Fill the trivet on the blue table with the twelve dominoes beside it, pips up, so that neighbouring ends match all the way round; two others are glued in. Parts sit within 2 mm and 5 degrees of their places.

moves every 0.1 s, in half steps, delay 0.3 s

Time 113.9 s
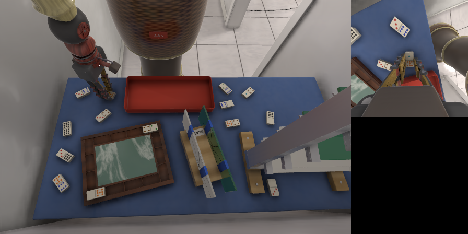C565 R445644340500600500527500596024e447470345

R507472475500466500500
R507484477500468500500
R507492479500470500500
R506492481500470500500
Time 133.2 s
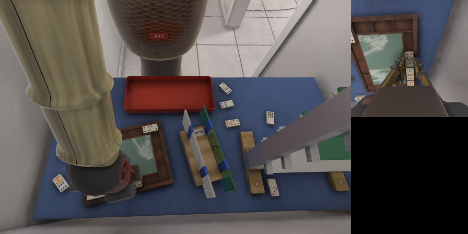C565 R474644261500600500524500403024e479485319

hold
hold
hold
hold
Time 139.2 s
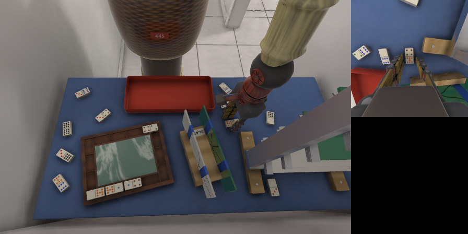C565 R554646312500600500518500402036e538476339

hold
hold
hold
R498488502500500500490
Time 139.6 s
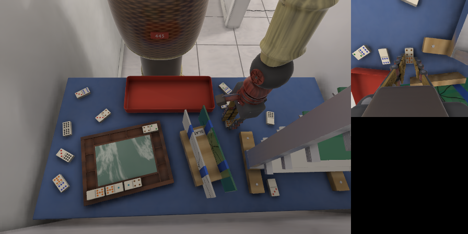C565 R554647312500600500518500402024e538476339

R498476502
R500460502
R498446504
R500432502
R498424502
R494420499
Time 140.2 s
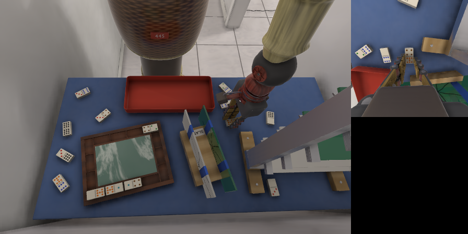C565 R554642312500600500518500402024e537471341

R486418500
R466422498
R444428495
R414438491500498500500
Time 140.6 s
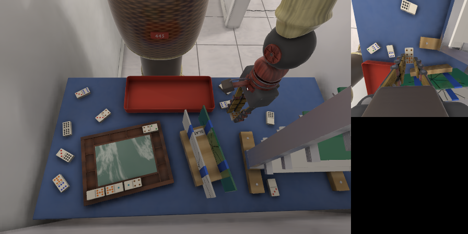C565 R554627312500600499519499402024e533458348

R393450487500498500500
R379468487
R373482486500498502500
R371494486
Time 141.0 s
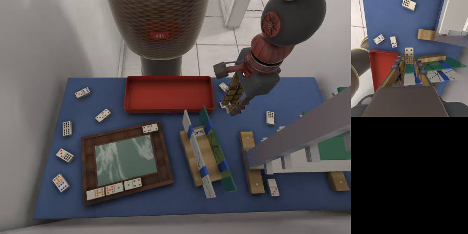C565 R541613311501600499519499402024e520447351

R371498484500498502500
R371506486500498502500
R371512486500496502500
R371528486
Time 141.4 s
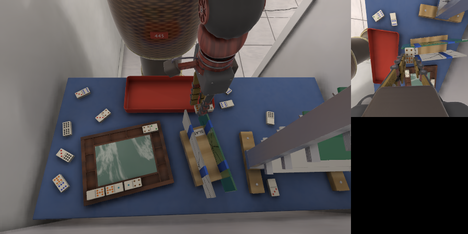C565 R516610308501600499520499402024e503445349

R373542486
R383556487500498502500
R397562489
R422564492
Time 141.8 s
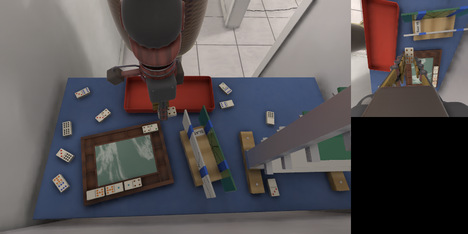C565 R490614305501600500522500403024e487449344

R448560494498498504500
R476556497
R492550501
R500542502
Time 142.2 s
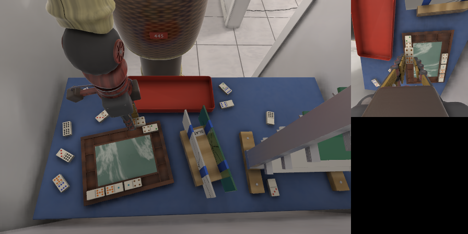C565 R471627302501600500523500403024e475460337

R502532502
R500522500
R500514502
R500506502
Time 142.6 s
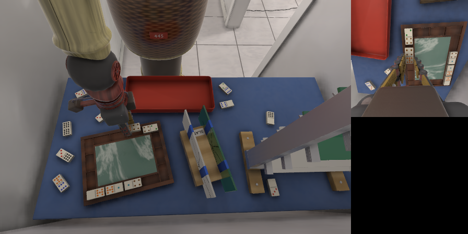C565 R469637302500600500524500403024e474467333

hold
hold
hold
hold
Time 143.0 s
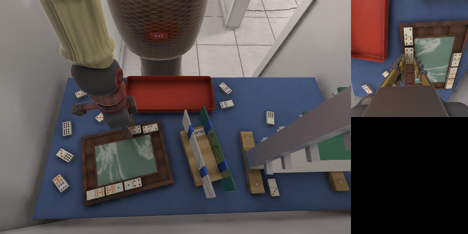C565 R469640302500600500524500403024e474470332

R500498500
R502498500
hold
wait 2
R500500502
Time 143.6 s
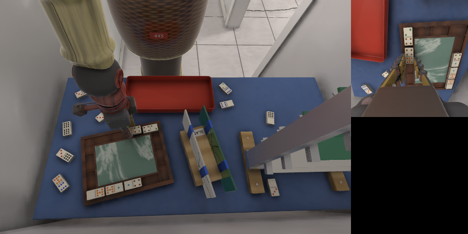C565 R469640302500600500524500403024e474470332

R500504502
R500508502500498500500
R500508502
R500508502
R500508502
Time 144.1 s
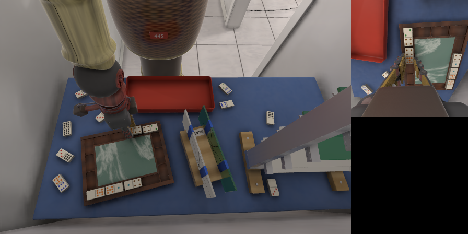C565 R469641302500600500524500403024e474471331

R502506502
R502504502
R500502502
R500500502
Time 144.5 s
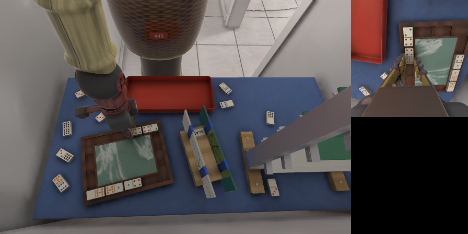C565 R469643302500600500525500403024e474473330

hold
hold
R500500502500500500510
R500500502500500500508
hold
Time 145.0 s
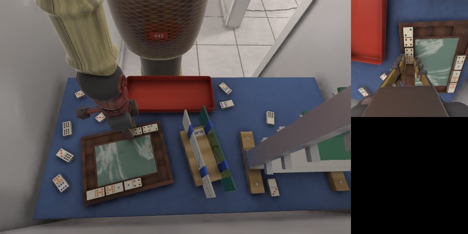C565 R469644302500600500525500403024e474473330

hold
hold
hold
hold
hold
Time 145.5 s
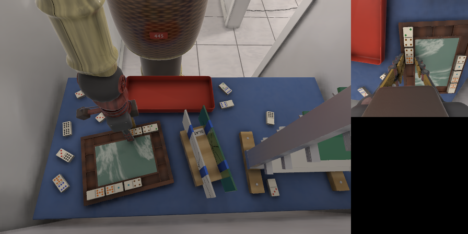C565 R469644302500600500525500403032e474473330

R500488502500500500507
R500478502
R500462502
R501450504
R502438502
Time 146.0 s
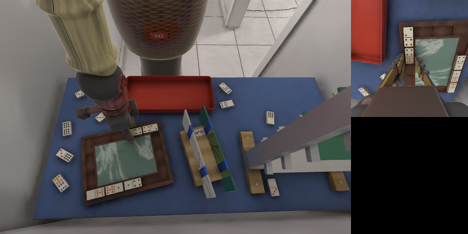C565 R469642302500600500525500403032e474472330

R503434504500502500500
R511432511500506500500
R521436523500510500500
R541446541500518498500
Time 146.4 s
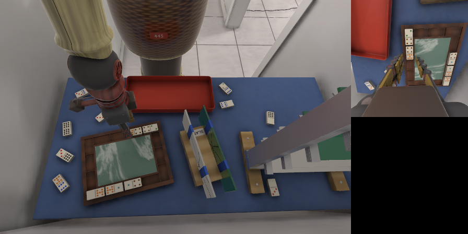C565 R469631302500600499525499403039e475462336

R561458558500528498500
R582474573502536500500
R593488578502538500500
R601496581502540498500
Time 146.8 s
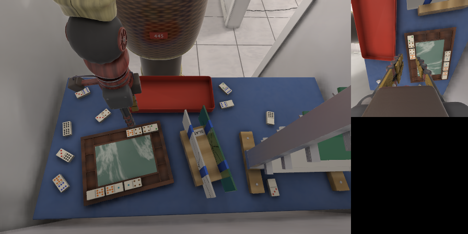C565 R479620311500600499509499400039e481452344

R604498575500542498500
R606498572500544498500
R608500568500544498500
R611506564500542498500
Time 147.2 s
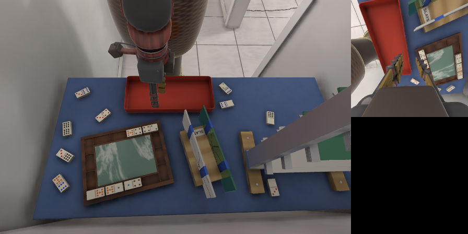C565 R500619327499600499480499402039e495448349

R614514558500542498500
R617526551500542498500
R617536547502542500500
R618544539502542500500
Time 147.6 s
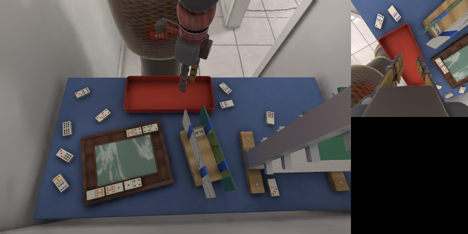C565 R520621338500600499455499411039e514448352

R615546532500540498500
R600544524500534498500
R576542518500526498500
R549536508500516496500
